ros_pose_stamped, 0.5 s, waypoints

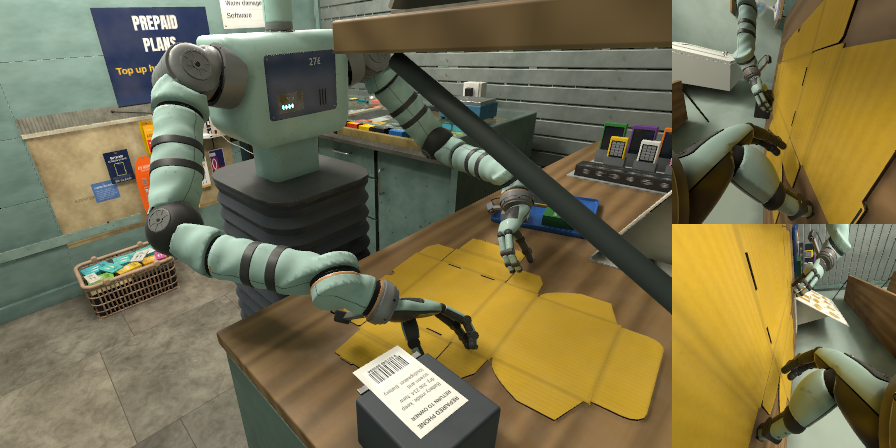R 580 -144 876, 67 1 -74, 20 96 19, 66, tips 9 1 105, 18 80 105, 4 80 105. L 531 173 878, 55 -11 -83, -9 98 -19, 68, tips 10 0 105, 18 -80 105, 4 -81 105. Base. Camera 828 -538 1311, -71 57 -43, 65 76 -6
right_pose: {position: {x: 0.5802, y: -0.1444, z: 0.8757}, orientation: {x: 0.128, y: 0.923, z: 0.055, w: 0.358}}
right_gripper: {position: 0.0658}
right_thumb: {thumb_x: 0.0086, thumb_y: 0.0014, thumb_z: 0.1047}
right_index: {index_x: 0.0177, index_y: 0.0797, index_z: 0.1053}
right_middle: {middle_x: 0.0035, middle_y: 0.0797, middle_z: 0.1052}
left_pose: {position: {x: 0.5306, y: 0.1730, z: 0.8779}, orientation: {x: -0.069, y: 0.954, z: -0.080, w: 0.280}}
left_gripper: {position: 0.0679}
left_thumb: {thumb_x: 0.0103, thumb_y: 0.0001, thumb_z: 0.1046}
left_index: {index_x: 0.0177, index_y: -0.0802, index_z: 0.1053}
left_middle: {middle_x: 0.0035, middle_y: -0.0807, middle_z: 0.1052}
base: {forward: 0.0000, left: 0.0000, turn_left: 0.000}

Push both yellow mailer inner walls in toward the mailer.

right_pose: {position: {x: 0.5617, y: -0.1470, z: 0.8765}, orientation: {x: 0.120, y: 0.934, z: 0.065, w: 0.329}}
right_gripper: {position: 0.0737}
right_thumb: {thumb_x: 0.0187, thumb_y: -0.0067, thumb_z: 0.1039}
right_index: {index_x: 0.0177, index_y: 0.0800, index_z: 0.1053}
right_middle: {middle_x: 0.0035, middle_y: 0.0799, middle_z: 0.1052}
left_pose: {position: {x: 0.5158, y: 0.1719, z: 0.8789}, orientation: {x: -0.056, y: 0.961, z: -0.085, w: 0.258}}
left_gripper: {position: 0.0710}
left_thumb: {thumb_x: 0.0155, thumb_y: 0.0032, thumb_z: 0.1046}
left_index: {index_x: 0.0177, index_y: -0.0803, index_z: 0.1053}
left_middle: {middle_x: 0.0035, middle_y: -0.0813, middle_z: 0.1052}
